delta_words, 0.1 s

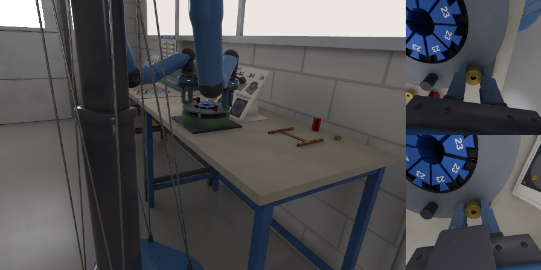R 131 293 1260, 0 100 0, 64 0 77, 28. L -72 294 1323, 0 100 0, -94 0 -35, 27. Base. Camera 402, 1 34 94, 100 -4 0

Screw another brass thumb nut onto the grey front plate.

R down 2 away 1 cw 30 close 10 L right 1 down 1 near 1 cw 29 close 9 B500500500
